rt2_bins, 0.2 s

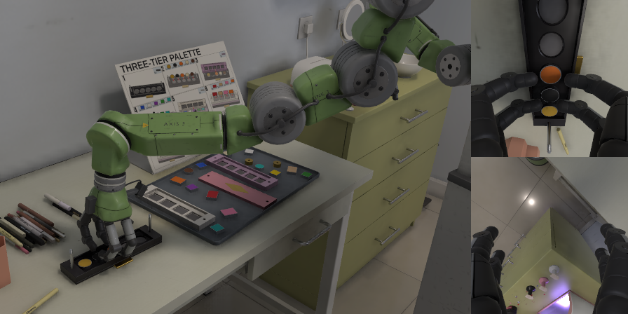R 436 -258 183, 0 0 -100, 60 80 0, 126, tips 18 -74 147, 18 74 147, -18 74 147, -18 -74 147. L 349 628 18, -2 12 -99, -99 -14 0, 30, tips 18 24 130, 18 -21 130, -18 -17 129, -18 17 129. Base. Camera -503 1012 695, 69 -57 -44, -61 -79 6

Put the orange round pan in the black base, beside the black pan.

0 128 128 128 128 128 128 0 128 128 128 128 128 128 128 128 128 128 128 128 129 128 149 129 128 130 191 128 127 129 128 129 128 128 127 128 128 130 128 128 128 128
